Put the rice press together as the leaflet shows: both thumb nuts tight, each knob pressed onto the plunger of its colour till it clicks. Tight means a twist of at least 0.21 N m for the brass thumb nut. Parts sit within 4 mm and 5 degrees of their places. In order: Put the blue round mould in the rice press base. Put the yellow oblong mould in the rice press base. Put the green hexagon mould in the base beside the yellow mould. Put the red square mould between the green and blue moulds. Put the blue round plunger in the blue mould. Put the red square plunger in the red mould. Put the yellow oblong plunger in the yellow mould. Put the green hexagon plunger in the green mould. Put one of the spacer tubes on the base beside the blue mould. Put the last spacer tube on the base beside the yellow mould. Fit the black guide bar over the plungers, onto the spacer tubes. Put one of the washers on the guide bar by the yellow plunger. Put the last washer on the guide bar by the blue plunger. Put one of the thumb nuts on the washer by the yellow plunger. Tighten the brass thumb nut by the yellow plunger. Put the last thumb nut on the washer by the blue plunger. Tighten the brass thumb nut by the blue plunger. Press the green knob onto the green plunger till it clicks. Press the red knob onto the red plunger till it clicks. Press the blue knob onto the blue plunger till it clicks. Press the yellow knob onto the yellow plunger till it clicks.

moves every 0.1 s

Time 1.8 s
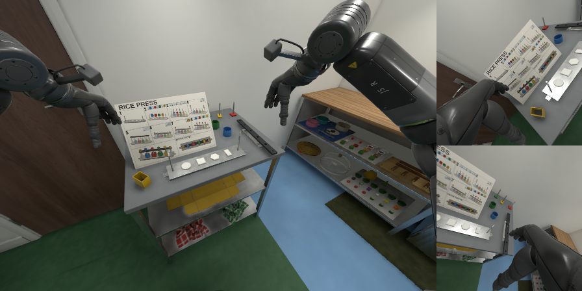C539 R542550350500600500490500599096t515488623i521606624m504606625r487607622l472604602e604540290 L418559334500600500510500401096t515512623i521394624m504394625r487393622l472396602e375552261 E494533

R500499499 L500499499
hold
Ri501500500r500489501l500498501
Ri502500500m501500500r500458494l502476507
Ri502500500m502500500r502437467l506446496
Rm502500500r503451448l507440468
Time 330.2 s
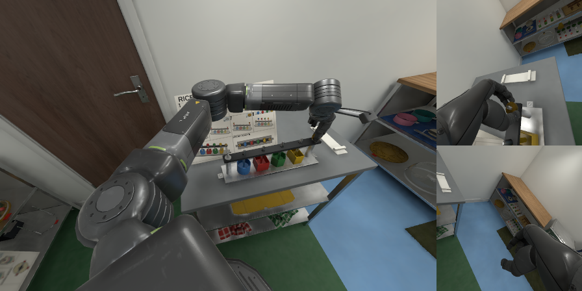C545 R640548224500600501576500565012t514528625i515566626m506543574r490541566l478539560e600532139 L584598351500600500425500434019t523470624i524436625m505437625r490459557l478459552e486550344 E550541

L497499500500517500500i499511497r500499499
Lt485479492m501511496r500498499
Lt485479491i498509497m500514494
L496499505500500500500t487481492i499505498
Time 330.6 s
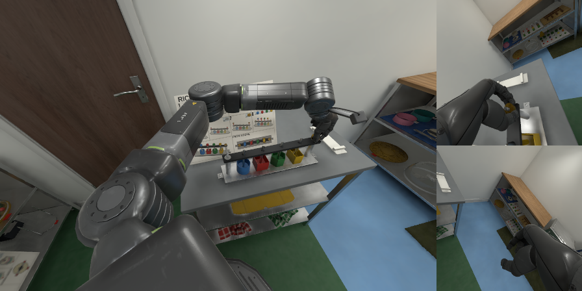C545 R640548224500600501576499565012t514528625i515566626m506543574r490541566l478539560e600532139 L585598350500600500416500446016t519468624i524441624m507435626r490458556l478458551e484551345 E550541

Lt488482493i499504499
L495498506t491485494i499503499m500512495
L495498505500500501500t496493498i500501499m500505498
L495499505500501501500t499500500i500500499m500499500
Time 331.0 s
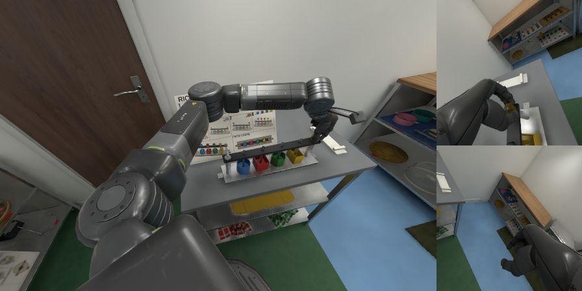C545 R640548224500600501576499565012t514528625i515566626m506543574r490541566l478539560e600532139 L585598350500600500415500447016t520469624i524441624m506434626r490457556l478458551e484551345 E550541

L495499505500501500500t499501500i500499500m500499500
L495499505500501500500t498502500i500499500m500499500
L496499504500502501500t497502500i500499500m500498500
Lt497504500i500496500m500496500
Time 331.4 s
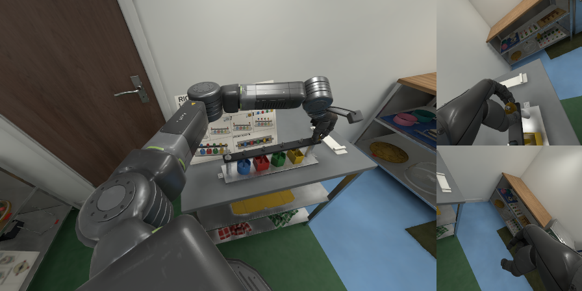C545 R640548224500600501576499565012t514528625i515566626m506543574r490541566l478539560e600532139 L585598350501600500414501449022t521471624i524438624m506432626r490457556l478458551e484551345 E550541

L497500503500487500500t496507500i500492500m500495499r500501502l500501501
L497500502500469500500t495507500i499490500m500497499r500502506l501502505e514493495
L498499500500459500500t497504500i499492500r500501504l500502504
L499498500500457500500t499501500i499497501r500503504l501501506
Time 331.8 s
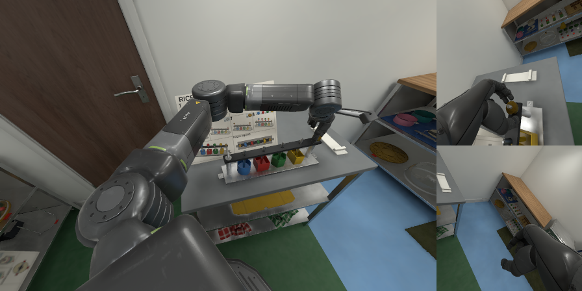C545 R641548224500600501576499565012t514528625i515566626m506543574r490541566l478539560e601532139 L584598351500600500436500423037t515479624i524427625m506428625r490459560l478460555e489550343 E550541

L499499500500457501500i500501501r500502504
L499499501500458501500t500498500i500500501m500501500r500500505l501500504e535497483
L499499500501470500500t500493500i500505500m500507500
L498499500501485500500t500490500i500510500m500510500
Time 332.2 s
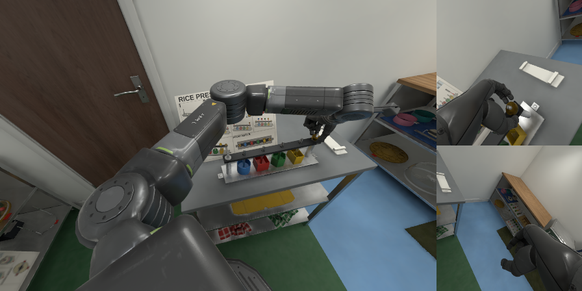C545 R640549224500600500576500565012t514528625i515566626m506543574r490541566l478539560e600532139 L584598351501600500485500401033t515476624i524428626m506430625r490460565l479461560e501549338 E550541

L498499500500495501500t500495499i500504499m500502499
L498499500500497501500t501483495i499509497m500507496r500500498l500500498
L498499500500498500500t502472489i498513495m500512494r500500497
Lt503471488i498515495m500513494r500500497l501500497
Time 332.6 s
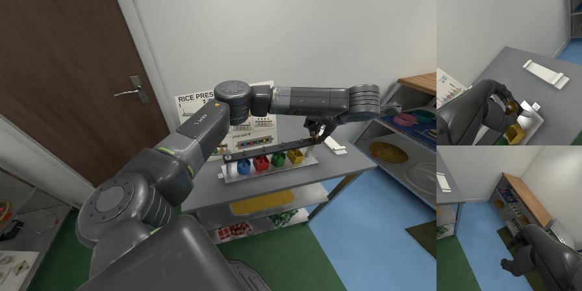C545 R640548224500600501576499565012t514528625i515566626m506543574r490541566l478539560e601532139 L584598351500600500491500400022t515471623i524434625m506435624r490460565l479460559e503549337 E550541

L499499501500513500500t503470488i498516495m499513495r500500497
L499499501500531500500t503469487i498517495m499514495r500500497l501500498
L499498501500543500500t503466485i498518494m500515494r500500497l500500498e465500517
L499498501500545499500r500500497l500500498
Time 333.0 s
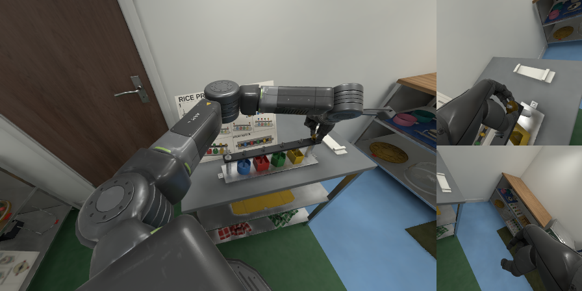C545 R640548224500600501576499565012t514528625i515566626m506543574r490541566l478539560e601532139 L584598351499600500458500409019t521470623i524434625m505438623r490460561l479460556e495549341 E550541

L500498500500533499500t497467485i497518494m501512495l500500498
L501498499500515499500t492467485r500499497l500499498
Lt489468485l500499498
hold
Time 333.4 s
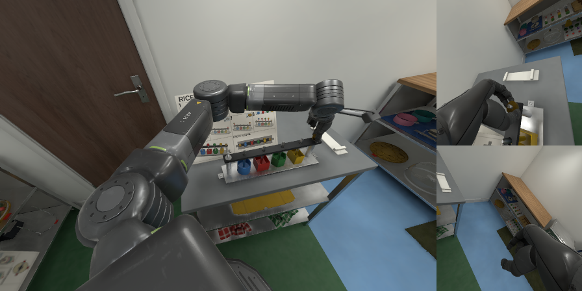C545 R641548224500600500576500565012t514528625i515566626m506543574r490541566l478539560e601532139 L584598351500600500434500425017t526469623i522435625m506439623r490459557l479459553e489550343 E550541

Lt488468485i499517494m500510495r499499499l500499498
L500499499500507499500t487469486i499516495
L500499499500520500500
L499499500500526500500t487471486i499515495r500498499e487501504
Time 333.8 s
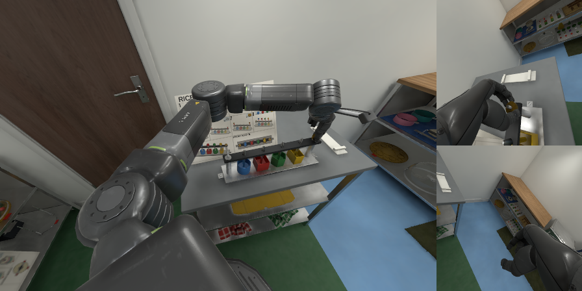C545 R640548224500600501576499565012t514528625i515566626m506543574r490541566l478539560e601532139 L584598351500600500429500430017t524468623i523435625m505437624r490458556l478459551e487551344 E550541

L498499500500517499500t485472487m501511496
Li498512496m501512495
Lt484474488
Lt483474488i498510496m501512495
L498499502t489477491i499509497m501510496
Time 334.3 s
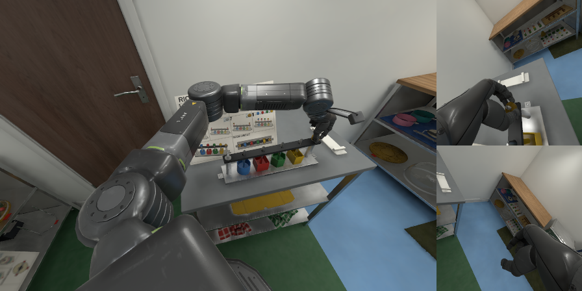C544 R641549224500600501576500565012t514528625i515566626m506543574r490541566l478539560e601532139 L585598351501600500417501445016t524467623i524437624m504436624r490457556l478458551e484551345 E550541

Lt494491497i499504499m501504498
Lt500501500i500499500m500499500
hold
Lt498502500i500499500m500498500
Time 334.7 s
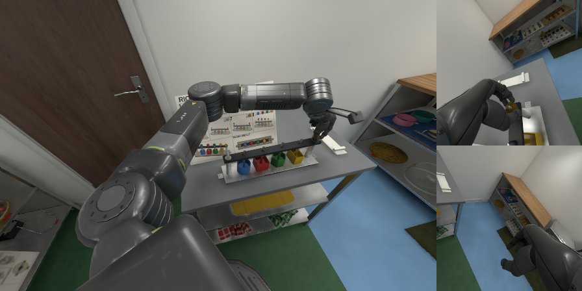C544 R641549224500600501576499565012t514528625i515566626m506543574r490541566l478539560e601532139 L585598351501600500416501445019t526469623i524435625m504435624r490457556l478458551e484551345 E550541

Lt498502500i500498500m500498500
Lt497505500i500495500m500495500
Lt492509501i499492501m501493501r500501502l500501501
Lt490510501m501495501r500502506l501502505
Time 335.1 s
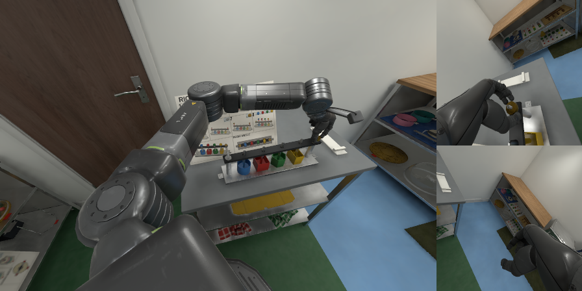C545 R641549224500600501576499565012t514528625i515566626m506543574r490541566l478539560e601532139 L584598352500600500416501445033t521477624i524428625m505428625r490458557l478459552e484551345 E550541

Lt492506501i499497501m502498501r500502504l500501504
Lt496501500r500501506l500501503
Lt499499500m501500500r500501505l501502503
hold
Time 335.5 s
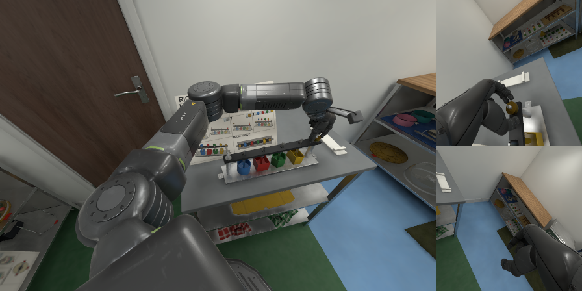C545 R641549224500600501576499565012t514528625i515566626m506543574r490541566l478539560e601532139 L584598351500600500416500445037t515480624i523427626m506428625r490460564l479462557e484551345 E550541

Lr500500502l501501502
Lr500500501
Ll500499501
L499493500
L499480500l500499501
L499464500500499500500
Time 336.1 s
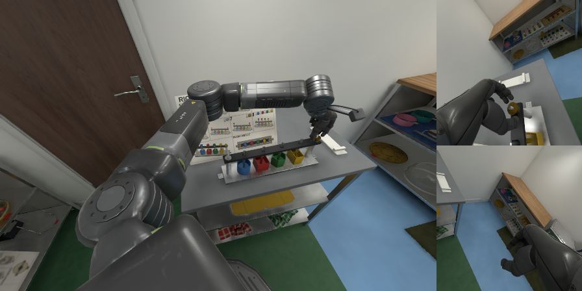C545 R641549224500600501576500565012t514528625i515566626m506543574r490541566l478539560e601532139 L584597351500600500416500445037t515479624i523427626m506428625r490460566l479461559e484550345 E550541

L499452499500496500500
L498445499500494501500e506473495
L499441500500492500500e509470493
L498441501500492500500e511469491
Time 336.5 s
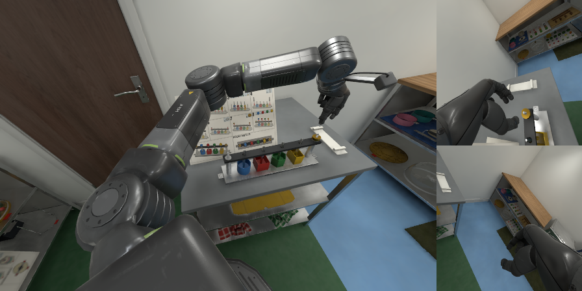C545 R641549224500600501576500565012t514528625i515566626m506543574r490541566l478539560e601532139 L584573351500600500421500439037t515479624i523427626m506428625r490460566l479461559e487539343 E550541

L497442501500492500500e510470490
L491444504500492500500t500503500i500497499m500497500
L482449510500491500500
L472456517500491500500
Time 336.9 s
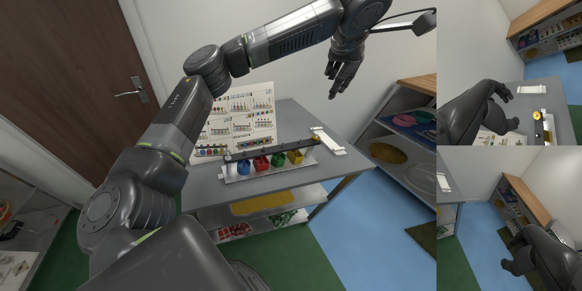C544 R641549224500600501576500565012t514528625i515566626m506543574r490541566l478539560e601532139 L581551353500600500429500430041t515481624i523425625m506425625r490460566l479461559e488529340 E550541

L462468523500493500500m500499500
L455480527500495500500
L450490530500496500500e460500509
L449496531500496500500
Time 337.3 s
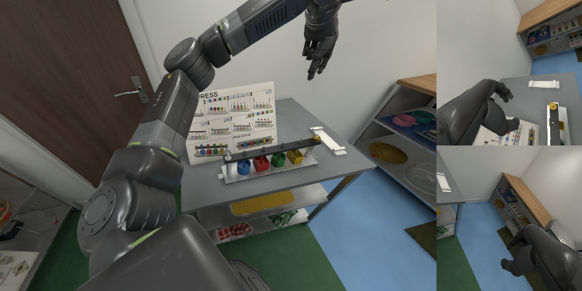C545 R641549224500600501576499565012t514528625i515566626m506543574r490541566l478539560e601532139 L564541364500600500435500424043t515482624i523424625m506424625r490460566l479461559e475526342 E550541

L450499530500497501500
L451498529500497501500
L451499529500496500500
L450500530500496500500
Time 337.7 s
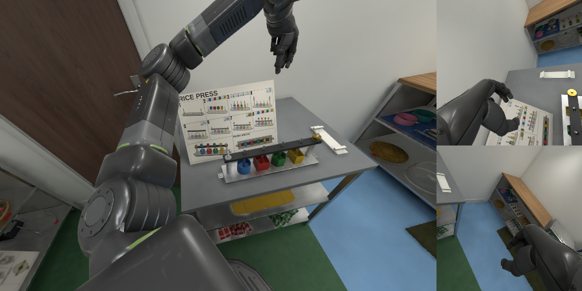C545 R640548224500600501576499565012t514528625i515566626m506543574r490541566l478539560e601532139 L543540376500600500439500421043t515482624i523424625m506424625r490460566l479461559e459529345 E550541

L450500530500497500500e466507500
L450499530500497500500e467506498
L450498529500496500500e470507497
L450499529500496500500e474507497
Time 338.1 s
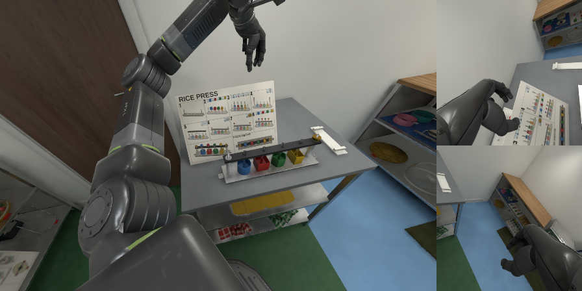C545 R641548224500600501576499565012t514528625i515566626m506543574r490541566l478539560e601532139 L526541387500600500442500418043t515482624i523424625m506424625r490460566l479461559e446533344 E550541

L451499529500496501500
L451499529500496501500
L451499528500497500500
L451498529501497500500
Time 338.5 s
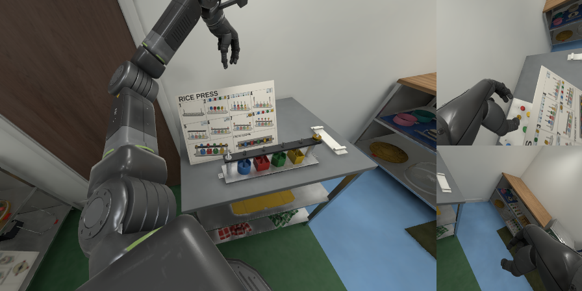C545 R641548224500600501576499565012t514528625i515566626m506543574r490541566l478539560e601532139 L502541401500600499448499415043t515482624i523424625m506424625r490460566l479461559e437536342 E550541

L450498529501496500500
L451499528500496500500
L451500529500496500500
L453502529501496500500e494496498
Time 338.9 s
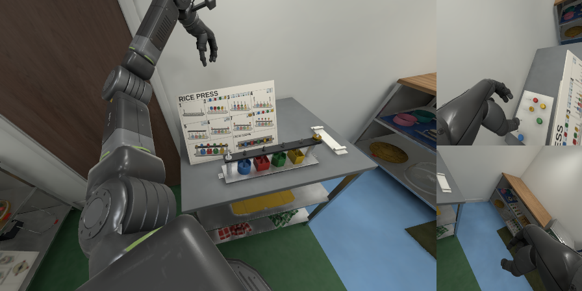C545 R641548224500600500576499565012t514528625i515566626m506543574r490541566l478539560e601532139 L482541413501600499452500412043t515482624i523424625m506424625r490460566l479461559e433537341 E550541

L454509528501496501500
L457519525501495501500
L464533520500492500500
L475543514500489500500
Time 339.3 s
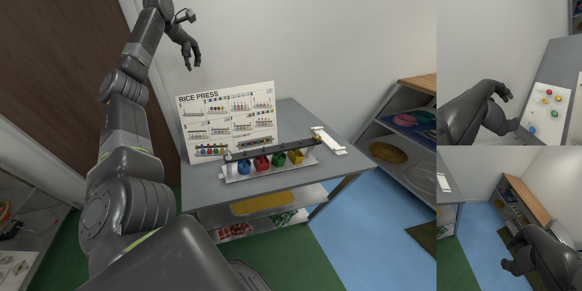C545 R641548224500600500576499565012t514528625i515566626m506543574r490541566l478539560e601532139 L464550424500600500459500409043t515482624i523424625m506424625r490460566l479461559e429540340 E550541

L486550508501489500500
L494552503501490500500
L499550500500491500500
L501543499500492500500
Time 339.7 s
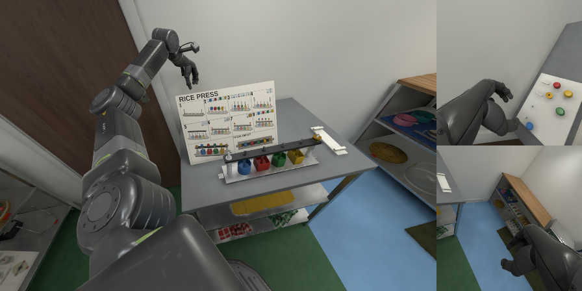C545 R641548224500600500576499565012t514528625i515566626m506543574r490541566l478539560e601532139 L460569426500600500472500404043t515482624i523424625m506424625r490460566l479461559e421548337 E550541

L501531499500494500500
L500519499500496500500
L500508499
hold
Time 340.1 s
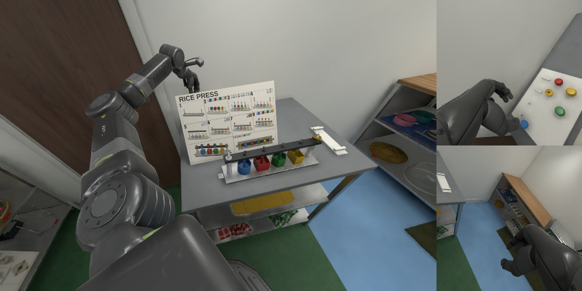C545 R641548224500600500576499565012t514528625i515566626m506543574r490541566l478539560e601532139 L460581426500600500480500402043t515482624i523424625m506424625r490460566l479461559e419550336 E550541

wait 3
L501498499
L502498498
hold
hold
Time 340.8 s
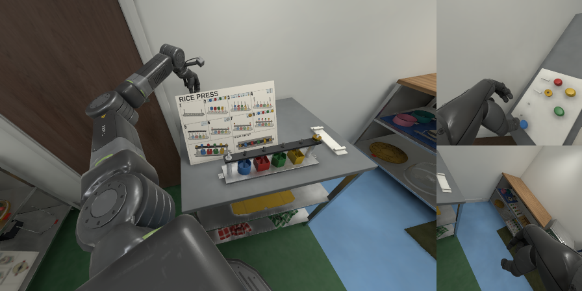C545 R641548224500600500576499565012t514528625i515566626m506543574r490541566l478539560e601532139 L461581426500600500480500402043t515482624i523424625m506424625r490460566l479461559e419550336 E550541

hold
B495502496
B485505488
B472509477
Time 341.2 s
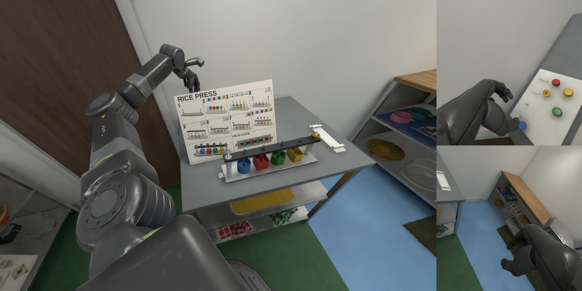C545 R640549224500600500576500565012t514528625i515566626m506543574r490541566l478539560e600532138 L460581426500600499480499402043t515482624i523424625m506424625r490460566l479461559e417550335 E550541

B461514468
B452518461
B445520456
B443521454
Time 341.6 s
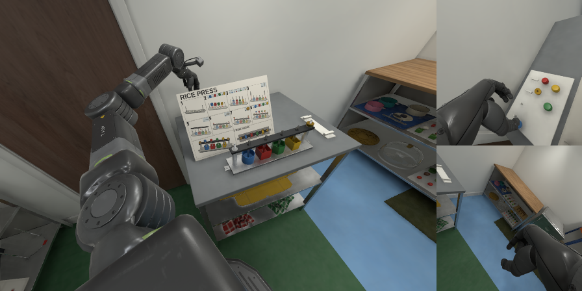C545 R640548224500600501576499565012t514528625i515566626m506543574r490541566l478539560e606532142 L460581426500600500480500402043t515482624i523424625m506424625r490460566l479461559e419550336 E550541

B445520456
B451518460
B459515466
B468512474
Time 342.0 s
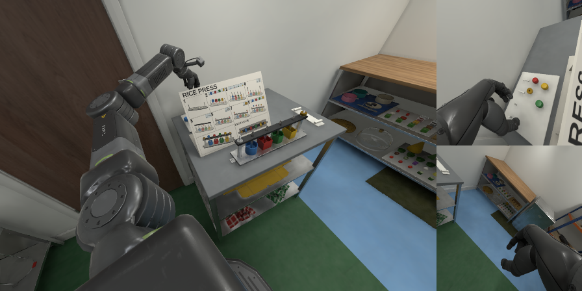C544 R641548224501600501576499565012t514528625i515566626m506543574r490541566l478539560e602532139 L461581426500600500480500402043t515482624i523424625m506424625r490460566l479461559e420550336 E550541

B481507484
B492503493
B495506494
B490516486
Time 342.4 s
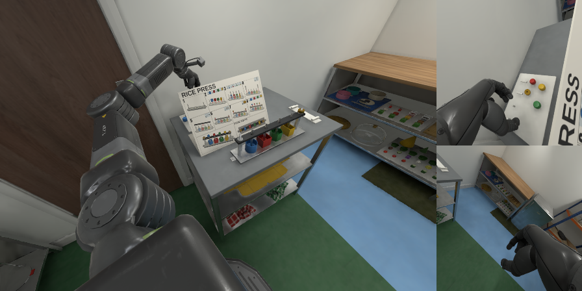C544 R641549224500600500576500565012t514528625i515566626m506543574r490541566l478539560e601532140 L461581426499600500480500402043t515482624i523424625m506424625r490460566l479461559e418550335 E550541

B482527476
B475536469
B470543464
B467548459
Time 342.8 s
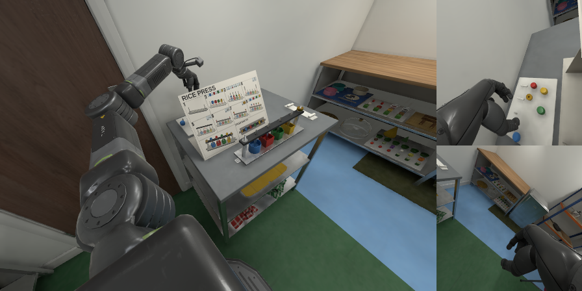C544 R640548224500600501576499565012t514528625i515566626m506543574r490541566l478539560e601532139 L460581426500600500480500402043t515482624i523424625m506424625r490460566l479461559e418550336 E550541

L502500501 B466551456
B465553454
B466551456
B468548458
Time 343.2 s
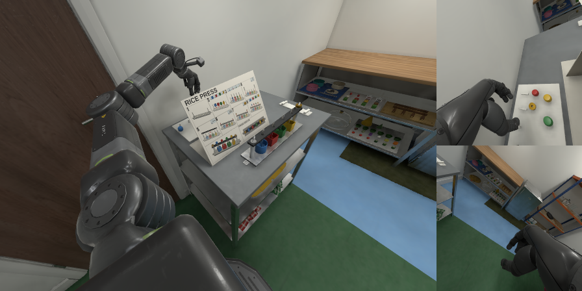C545 R641548224500600500576499565012t514528625i515566626m506543574r490541566l478539560e606532140 L461581426500600500480500402043t515482624i523424625m506424625r490460566l479461559e420550334 E550541

B472543463
B475536468
B481527476
B488517485
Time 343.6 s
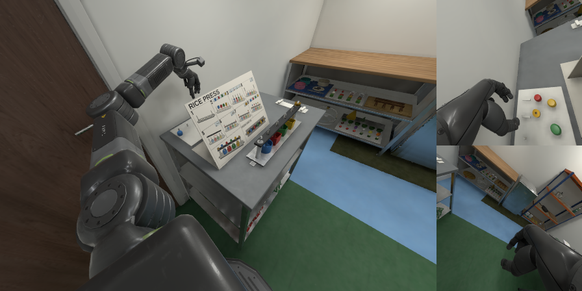C545 R641548224501600501576499565012t514528625i515566626m506543574r490541566l478539560e604532138 L461581426500600500480500402043t515482624i523424625m506424625r490460566l479461559e421550335 E550541

B495507494
hold
hold
hold
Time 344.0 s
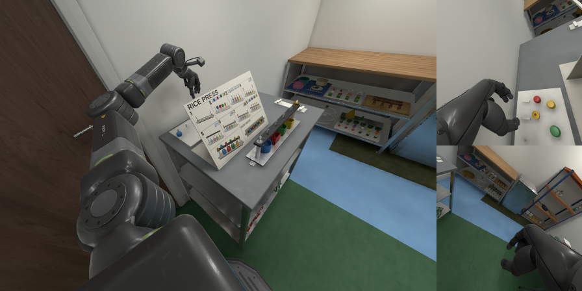C545 R641549224500600501576500565012t514528625i515566626m506543574r490541566l478539560e601532139 L461581426500600500480500402043t515482624i523424625m506424625r490460566l479461559e418550336 E550541

hold
hold
hold
hold
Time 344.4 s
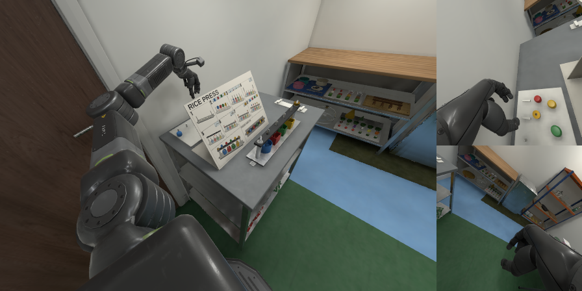C545 R641548224500600500576499565012t514528625i515566626m506543574r490541566l478539560e602532139 L461581426500600500480500402043t515482624i523424625m506424625r490460566l479461559e419550336 E550541

hold
L501509500
L502522500500499500500
L502534500500498499500
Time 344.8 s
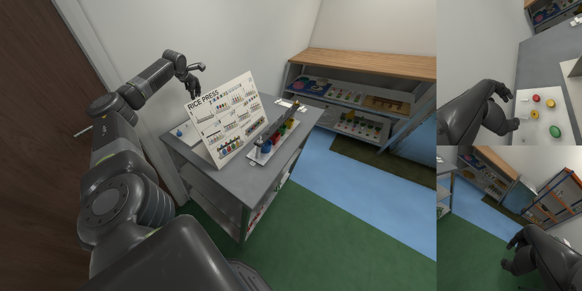C545 R641548224500600500576499565012t514528625i515566626m506543574r490541566l478539560e601532139 L461587427500600500481500402043t515482624i523424625m506424625r490460566l479461559e418551336 E550541

L503541500500498497500
L504544500
L505545499499502499500
L506541499500503501500
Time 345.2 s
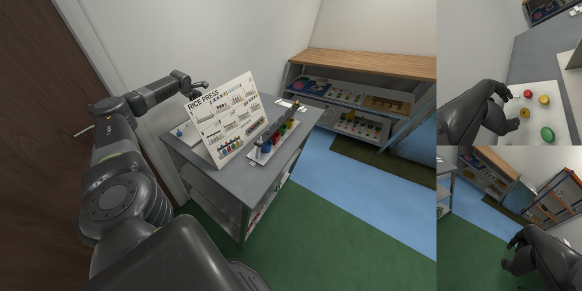C545 R641548224500600500576499565012t514528625i515566626m506543574r490541566l478539560e601532139 L463606427502600498480499402043t515482624i523424625m506424625r490460566l479461559e418553335 E550541

L504535499501502503500
L503527498
L501520498501501501500
L500510499
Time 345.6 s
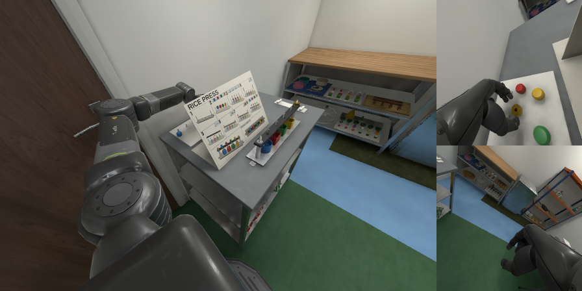C545 R641548224500600500576499565012t514528625i515566626m506543574r490541566l478539560e601532139 L464617426500600500479500402043t515482624i523424625m506424625r490460566l479461559e419555336 E550541

hold
hold
hold
L501505499
L501511500500501500500
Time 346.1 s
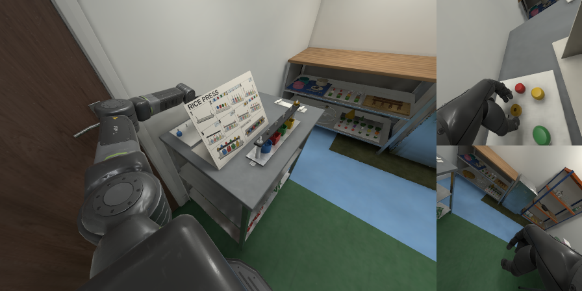C545 R641548224500600500576499565012t514528625i515566626m506543574r490541566l478539560e601532139 L464618427500600500479500402043t515482624i523424625m506424625r490460566l479461559e420555336 E550541

L501513500
L501510500
L500505499
hold
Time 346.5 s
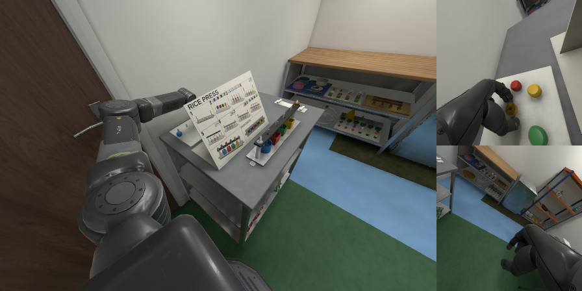C545 R641548224500600500576499565012t514528625i515566626m506543574r490541566l478539560e601532139 L464623427500600500478500403043t515482624i523424625m506424625r490460566l479461559e421556337 E550541

L500498499
Lt500497500i500502500m500503500
Lt500492500i500507500m500509500
Lt500488500i500511500m500512500
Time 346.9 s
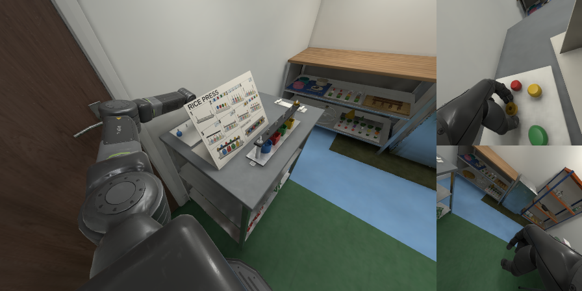C545 R641548224500600500576499565012t514528625i515566626m506543574r490541566l478539560e601532139 L464623427500600500478500403037t515479624i523427625m506428625r490460566l479461559e421556337 E550541

Li500510500m500505500
Lt500497500i500504500m500505499
Lt500501500i500499500m500502499
Lt501486496i499505498m499509497r500500499l500500499
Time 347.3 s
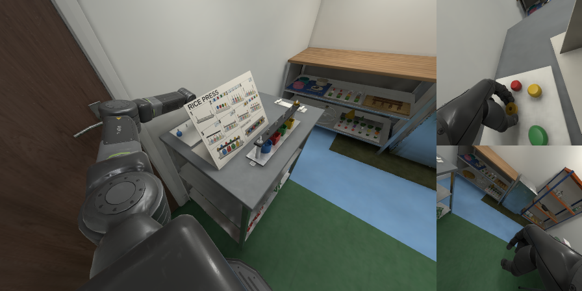C545 R641548224500600500576499565012t514528625i515566626m506543574r490541566l478539560e601532139 L464623427500600500478500403025t516474625i523434625m507434625r490460566l479461559e421556337 E550541

Lt502471489i498513496m499514494r500500497l500500498
L500498499t504463483i498517494m499519491l501500497
L500492499t503465484r500500497
L500485499i498517494m499520491r500500497l501499498
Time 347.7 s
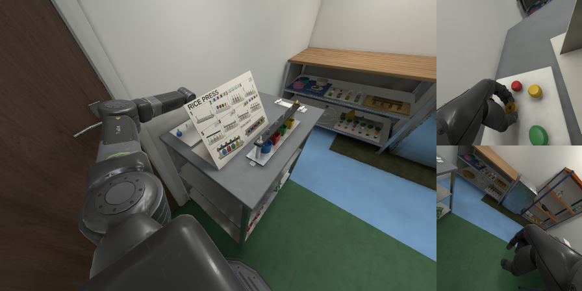C545 R641548224500600500576499565012t514528625i515566626m506543574r490541566l478539560e601532139 L464622427500600500478500403019t517470623i523436624m506434625r490460563l479461556e420556337 E550541

L500480499t502467485r500500497l500500498
L500481499t501470487i498515495m500519492r500500497l500500498
L500487499t501472489i498514496m501517493r500500497l500500498
Lt500474490i498512496m501516493l500499498
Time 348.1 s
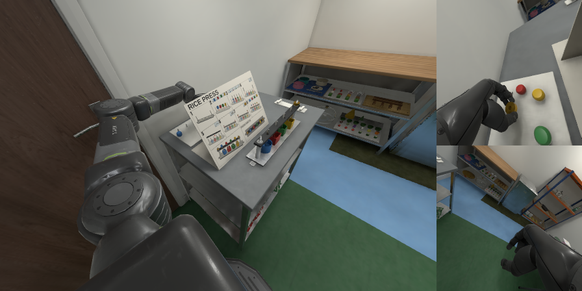C545 R641548224500600500576499565012t514528625i515566626m506543574r490541566l478539560e601532139 L464615427500600500478500403019t517470624i524436625m506435626r490460559l479460553e419555336 E550541

Lt499477491i498511496m500515493r500499498l500499498
Lt499479493i499510497m500513495
Lt499481494i499509498r500499499l500499499
L502491498499501498500i499508498r499499499
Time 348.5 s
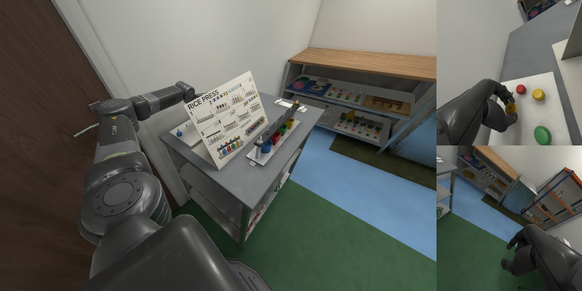C545 R641548224500600500576499565012t514528625i515566626m506543574r490541566l478539560e601532139 L464615426500600500477499403020t515471624i524437625m506435626r490459557l478459552e419555336 E550541

L504478495496501495500m500512495l500499499
L506463491494501493500t500481494i499506498r500499499
L509452487493502493500m500511496r500499499
L512447483494502495500
